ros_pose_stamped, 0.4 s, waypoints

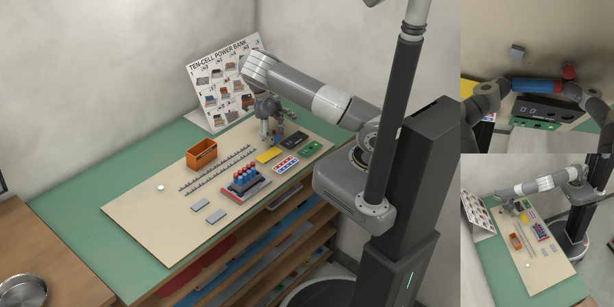R 566 -88 34, -35 -14 -93, 39 -92 0, 65, tips 0 -45 173, 30 121 160, 0 43 175, -30 123 158. Base. Camera -597 1073 1278, 61 -48 -63, -63 -78 0
pose: {position: {x: 0.5658, y: -0.0881, z: 0.0341}, orientation: {x: 0.962, y: 0.193, z: -0.189, w: 0.037}}
gripper: {position: 0.0649}
thumb: {thumb_x: 0.0000, thumb_y: -0.0455, thumb_z: 0.1729}
index: {index_x: 0.0303, index_y: 0.1212, index_z: 0.1601}
middle: {middle_x: 0.0000, middle_y: 0.0427, middle_z: 0.1748}
ring: {ring_x: -0.0303, ring_y: 0.1232, ring_z: 0.1576}
base: {forward: 0.0000, left: 0.0000, turn_left: 0.000}

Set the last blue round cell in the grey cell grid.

pose: {position: {x: 0.5652, y: -0.0887, z: 0.0296}, orientation: {x: 0.962, y: 0.193, z: -0.188, w: 0.037}}
gripper: {position: 0.0600}
thumb: {thumb_x: 0.0000, thumb_y: -0.0426, thumb_z: 0.1725}
index: {index_x: 0.0303, index_y: 0.1229, index_z: 0.1584}
middle: {middle_x: 0.0000, middle_y: 0.0384, middle_z: 0.1742}
ring: {ring_x: -0.0303, ring_y: 0.1219, ring_z: 0.1595}
base: {forward: -0.0001, left: 0.0000, turn_left: 0.000}
